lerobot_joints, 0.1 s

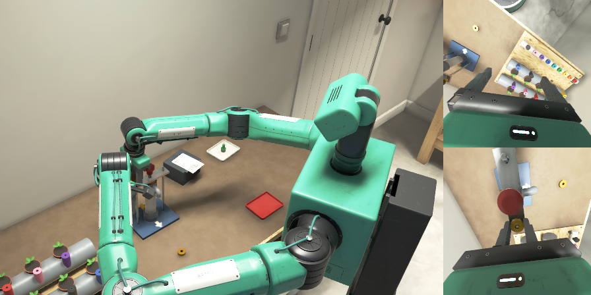R joints 75 11 -70 63 -111 97 161, 717 -42 233, 0 0 -100, -92 38 0, 28. L joints 91 47 -82 103 92 -98 56, 585 242 350, 0 0 -100, 0 100 0, 110. Torso joints 722. Base. Camera 14 989 1346, 28 -74 -61, -91 -41 7
{"right_j1.pos": 74.6, "right_j2.pos": 10.9, "right_j3.pos": -70.2, "right_j4.pos": 63.5, "right_j5.pos": -111.3, "right_j6.pos": 97.4, "right_j7.pos": 161.1, "right_grip.pos": 26, "left_j1.pos": 90.7, "left_j2.pos": 47.5, "left_j3.pos": -81.9, "left_j4.pos": 102.8, "left_j5.pos": 92.2, "left_j6.pos": -98.2, "left_j7.pos": 55.5, "left_grip.pos": 100, "t1.pos": 721.6, "forward.pos": 0.0, "left.pos": 0.0, "turn_left.pos": 0.0}

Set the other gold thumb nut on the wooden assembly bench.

{"right_j1.pos": 75.6, "right_j2.pos": 11.3, "right_j3.pos": -72.3, "right_j4.pos": 63.7, "right_j5.pos": -109.5, "right_j6.pos": 96.4, "right_j7.pos": 139.2, "right_grip.pos": 0, "left_j1.pos": 90.7, "left_j2.pos": 47.5, "left_j3.pos": -81.9, "left_j4.pos": 102.8, "left_j5.pos": 92.3, "left_j6.pos": -98.2, "left_j7.pos": 55.5, "left_grip.pos": 100, "t1.pos": 721.5, "forward.pos": 0.0, "left.pos": 0.0, "turn_left.pos": 0.0}
